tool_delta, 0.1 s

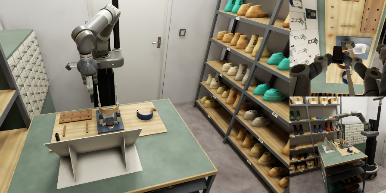R -273 523 857, 1 100 -1, -27 1 96, 20, tips 0 -23 176, 30 95 176, 0 21 178, -30 94 176. Base. Camera 858, 2 55 84, 100 -4 0

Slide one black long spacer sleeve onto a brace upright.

R449517465499500500486t500509497i500500500m500485495r500500500 B500500500
